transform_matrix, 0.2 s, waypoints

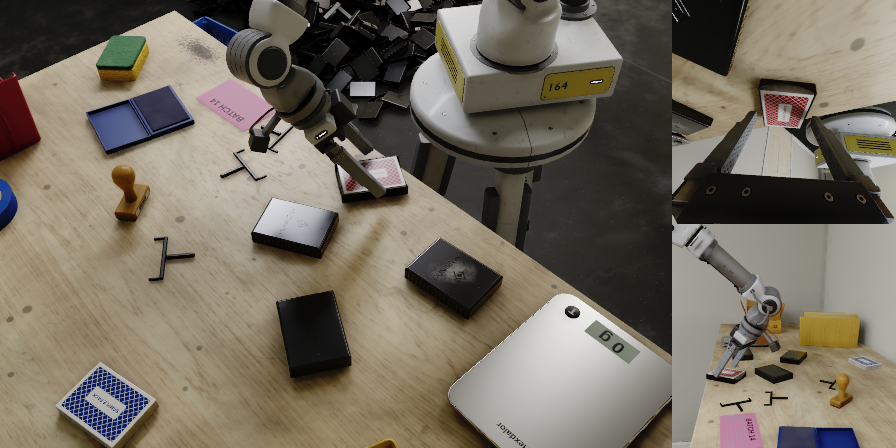R 294 -300 32, -1 56 -83, -100 -2 0, 80. Camera 1030 -426 725, -67 7 -74, 14 99 -4
matrix: 0.020 -1.000 -0.008 0.294 -0.830 -0.021 0.558 -0.300 -0.558 -0.004 -0.830 0.032; gripper: 0.080

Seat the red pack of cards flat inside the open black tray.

matrix: 0.023 -1.000 -0.002 0.294 -0.831 -0.020 0.555 -0.307 -0.555 -0.012 -0.832 0.069
